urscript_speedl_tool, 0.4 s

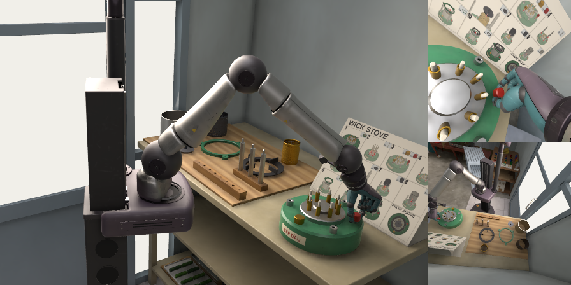R 467 688 1197, -2 100 -5, 83 5 56, 12, tips 15 27 124, 15 64 126, 6 45 64, -10 43 56, -22 41 51. Base. Camera 776, 2 37 93, 100 -6 0

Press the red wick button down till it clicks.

speedl(in_tool([-0.003, -0.005, -0.084, 0.00, 0.00, 0.00]), a=5)
rq_move(193)
set_thumb([0.000, -0.012, 0.000])
set_index([0.000, 0.016, 0.000])
set_middle([0.000, -0.001, 0.017])
set_ring([0.000, -0.005, 0.015])
set_little([0.000, -0.004, 0.016])
set_base([0.000, 0.000, 0.000])
